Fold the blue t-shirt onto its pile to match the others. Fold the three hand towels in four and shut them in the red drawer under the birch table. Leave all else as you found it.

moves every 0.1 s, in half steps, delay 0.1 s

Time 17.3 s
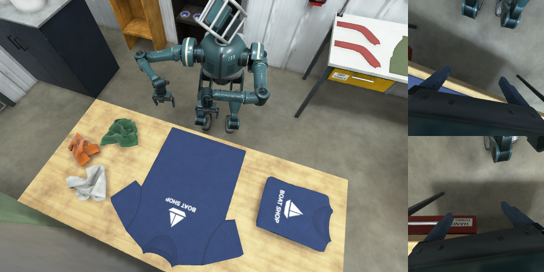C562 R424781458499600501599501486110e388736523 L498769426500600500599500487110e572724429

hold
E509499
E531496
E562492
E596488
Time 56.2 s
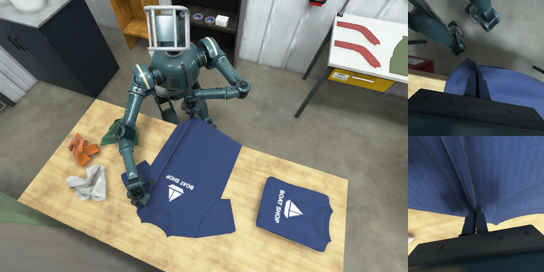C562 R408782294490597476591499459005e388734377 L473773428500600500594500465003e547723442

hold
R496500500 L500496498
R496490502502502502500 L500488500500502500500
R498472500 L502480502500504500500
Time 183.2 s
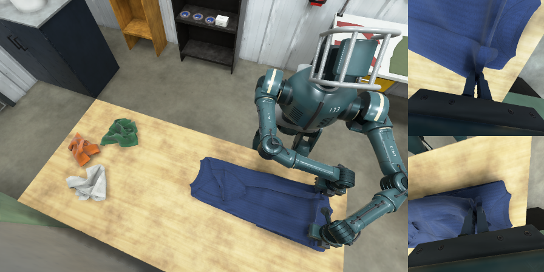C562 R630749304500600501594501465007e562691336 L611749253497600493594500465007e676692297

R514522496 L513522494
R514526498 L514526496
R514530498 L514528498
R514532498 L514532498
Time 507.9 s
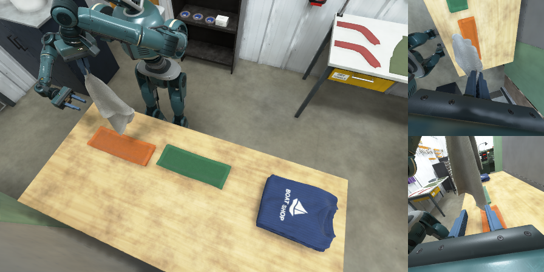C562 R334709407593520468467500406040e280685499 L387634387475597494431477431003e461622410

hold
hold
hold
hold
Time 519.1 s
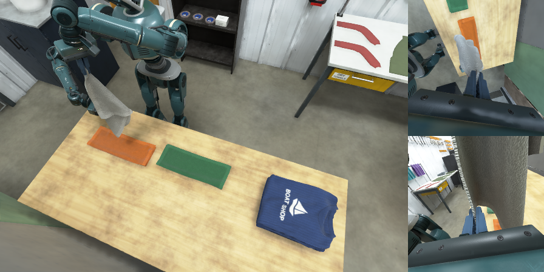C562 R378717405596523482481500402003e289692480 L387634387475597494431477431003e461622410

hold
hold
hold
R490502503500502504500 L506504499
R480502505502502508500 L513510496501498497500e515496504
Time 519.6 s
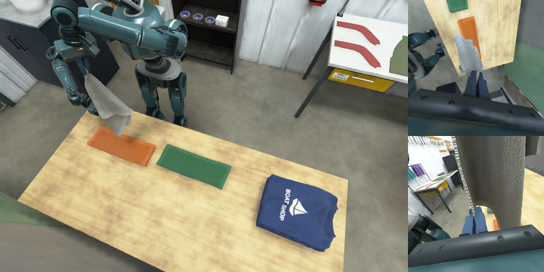C562 R378717405596523482481500402003e289692480 L387634387475597494431477431003e461622410

R469502508502502514500 L521516492503494496500e522494505
R459504511505502520500 L527522491503492496500e529500501
R450506511506504526500 L533530491502492495500
R445506511507504528500 L537536489504492494500
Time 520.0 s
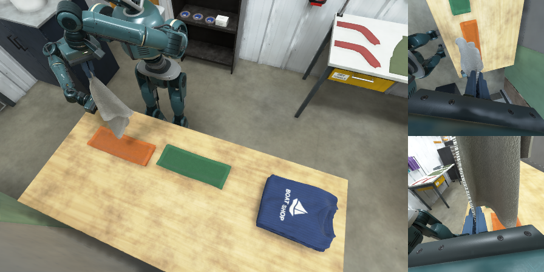C562 R372717407593532481480500402003e286687482 L391637385477597494433480429003e465621410

R444504513508504530500 L535542490504490494500
R443504512508504530500 L533544491504490494500
R446504513508504530500 L533546491504490494500
R450502511508504530500 L531548492504490494500
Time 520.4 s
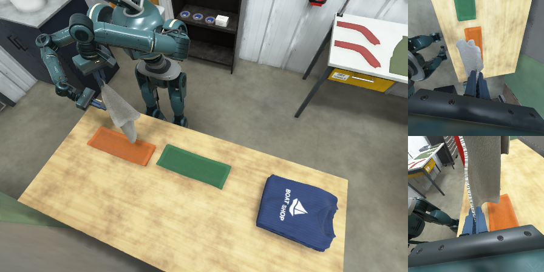C562 R360718409583552480477500403003e282677487 L399646383481598495437484424003e472625408

R450498511508504530500 L531550492504488494500
R452492510508504530500 L530554492504488494500
R451488508508506530500 L530556492504490494500
R452484507508504530500 L527560491504490494500
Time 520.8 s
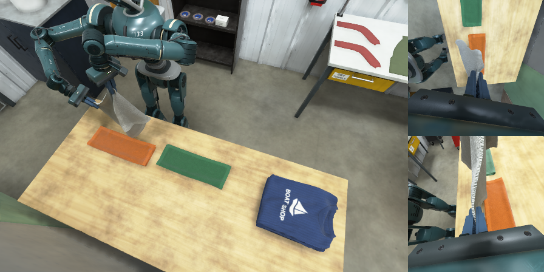C562 R349718412569570481474500404003e281669489 L405656382486599496443488419003e479630407

R457480507509504529500e502456499 L523562493504488494500
R461480506509504529500e502458499 L519564498504488494500
R464478504509504529500 L513566498503490492500
R466480503509504529500 L509566500500490491500
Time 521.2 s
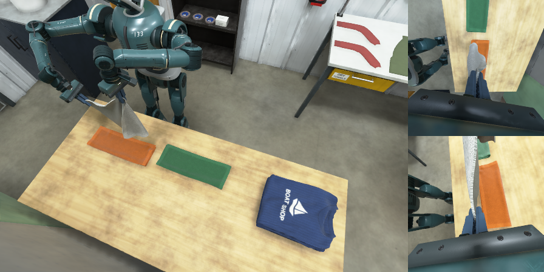C562 R340714413552584484470500405003e281661490 L410670380490600497449493414003e483635405

R468480502510504531500 L505566502499488489500
R470476503510504531500 L505568502498488487500
R474472501509504529500 L505572502498490487500
R474472501511504528500 L505572502498490487500
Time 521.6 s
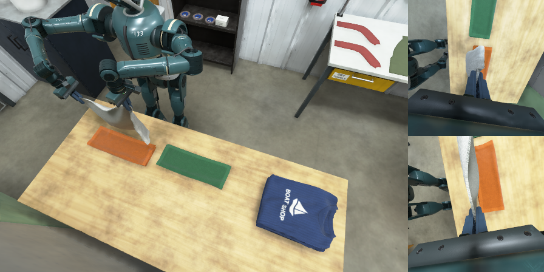C562 R333710414532594489468500405003e282654487 L412684380499600497456496410003e483639404

R478476500509504524500 L504564500498490487500
R484476499509504522500 L503558501499492489500e486508494
R488482499506504517500 L503546501498494492500e488508494
R493486499504502513500 L501530502500494496500e494508496
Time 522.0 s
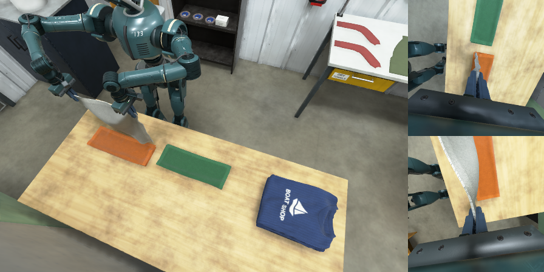C562 R329704414514599495465500406003e285648483 L413698381508600496462499408003e481643402

L501516502
hold
hold
hold
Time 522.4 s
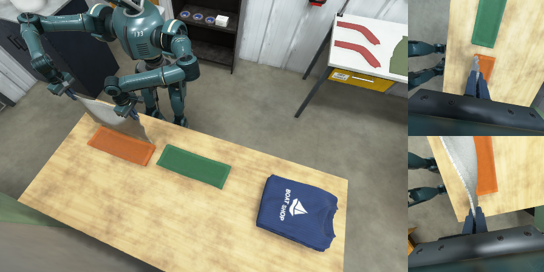C562 R328703414508600497464500407003e287646481 L413702381510599496464500407003e480644401

hold
hold
hold
B497500500
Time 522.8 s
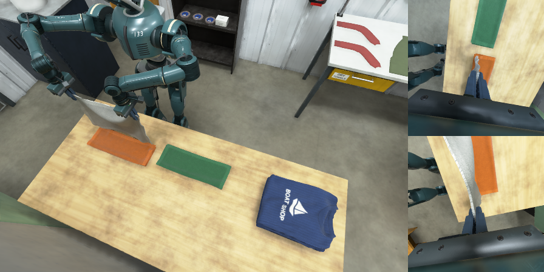C562 R328703414508600497464500407003e287646481 L413702381510599496464500407003e480644401

B487500500
B472500500
B457500500
B447500500
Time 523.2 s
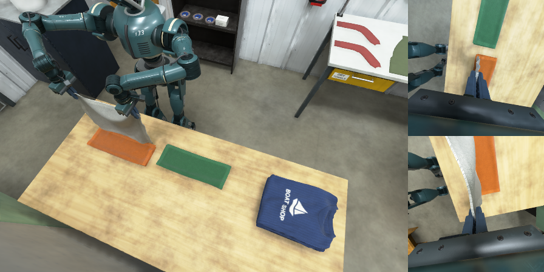C562 R329703418508600497464501407003e289646486 L414703385510599497464501407003e482644406

B441500500
B442500500
B448500500
B458500500
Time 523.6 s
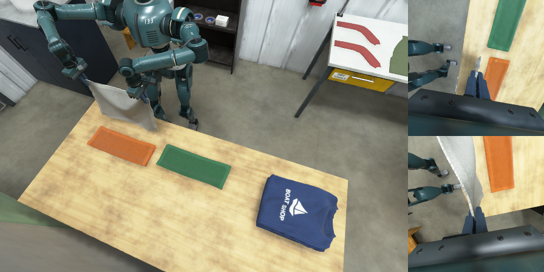C562 R338702441508600497464500407003e297646508 L423702408510599496464500407003e490644428

R498500496 B472500500
B488500500
hold
hold
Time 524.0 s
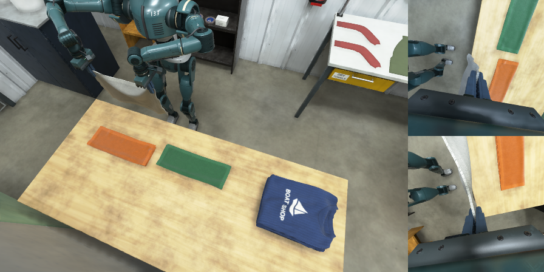C562 R343702454508600496464499407003e302646521 L428702421509599496464500407003e495644441

hold
hold
hold
hold
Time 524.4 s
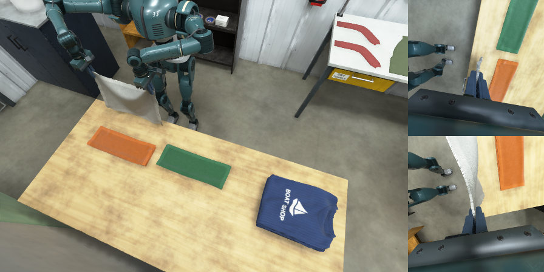C562 R342702453508600497464500407003e301646520 L427702420510599496464500407003e495644440

hold
hold
hold
hold
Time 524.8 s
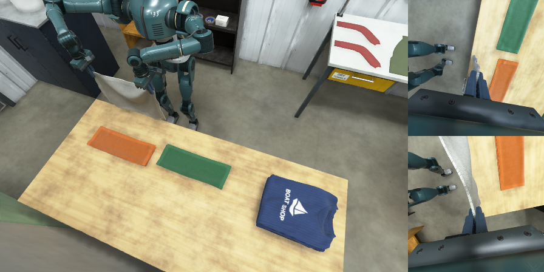C562 R342702453508600497464500407003e301646520 L427702420510599496464500407003e495644440

hold
R496506502 L504506498
R495514503 L505514497
R490524503 L508524494
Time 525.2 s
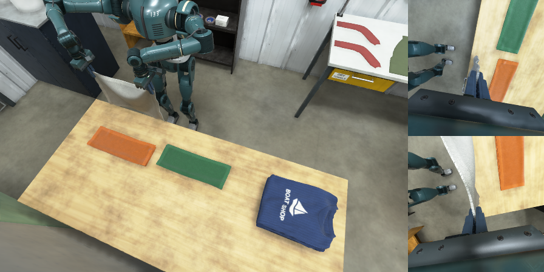C562 R342703453508600497464500407003e301646520 L428703420510599496464500407003e495644440

R488532499 L507532492
R488538494 L506538488
R489542487 L501542484
R488542479 L495542476
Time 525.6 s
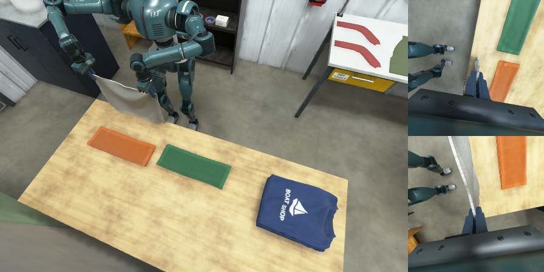C562 R340709453508600497464500407003e300649521 L429709418510599496464500407003e496647440

R487540473 L491540471
R485536469 L487536468
R487532468 L487532468
R485530465 L485530465
